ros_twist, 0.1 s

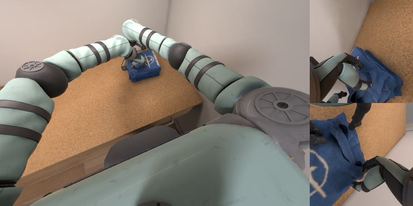R 679 -126 903, 44 -44 -79, 3 88 -47, 31, tips 13 17 104, 18 62 105, 3 61 105. L 558 -124 907, 31 12 -94, 5 99 14, 44, tips 13 -11 104, 18 -67 105, 3 -68 105. Base. Camera 95 -26 1393, 37 -18 -91, -38 -92 3

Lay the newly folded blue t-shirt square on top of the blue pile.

right_twist: {linear: {x: -0.005, y: 0.007, z: -0.001}, angular: {x: 0.00, y: 0.00, z: 0.00}}
right_gripper: {position: 0.030}
right_thumb: {thumb_x: -0.002, thumb_y: 0.011, thumb_z: 0.000}
right_index: {index_x: 0.000, index_y: -0.021, index_z: 0.000}
right_middle: {middle_x: 0.000, middle_y: 0.000, middle_z: 0.000}
left_twist: {linear: {x: 0.002, y: 0.008, z: -0.009}, angular: {x: 0.00, y: 0.00, z: 0.00}}
left_gripper: {position: 0.041}
left_thumb: {thumb_x: 0.000, thumb_y: -0.025, thumb_z: 0.001}
left_index: {index_x: 0.000, index_y: 0.018, index_z: 0.000}
left_middle: {middle_x: 0.000, middle_y: 0.023, middle_z: 0.000}
cmd_vel: {linear: {x: 0.000, y: 0.000}, angular: {z: 0.00}}
